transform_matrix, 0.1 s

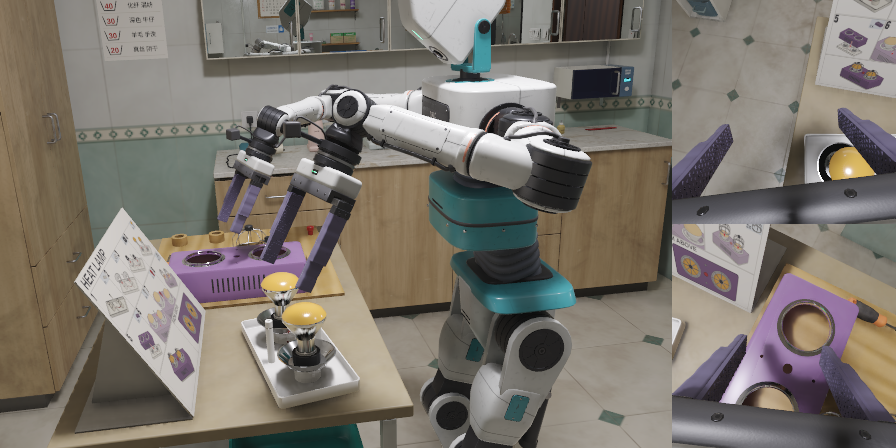R 601 -146 184, 46 14 -88, 33 -94 2, 89. L 491 402 269, 47 18 -86, 35 -94 0, 128. Base. Camera 519 1317 625, -11 -95 -30, -99 13 -4
right matrix: 0.824 0.330 0.460 0.601 0.301 -0.944 0.139 -0.146 0.480 0.024 -0.877 0.184; gripper: 0.089
left matrix: 0.807 0.350 0.475 0.491 0.302 -0.937 0.178 0.402 0.507 0.000 -0.862 0.269; gripper: 0.128
base: 0.000 0.000 0.000

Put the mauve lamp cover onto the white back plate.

right matrix: 0.781 0.467 0.415 0.600 0.430 -0.884 0.185 -0.150 0.453 0.034 -0.891 0.179; gripper: 0.100
left matrix: 0.807 0.351 0.475 0.491 0.302 -0.936 0.179 0.402 0.507 -0.001 -0.862 0.269
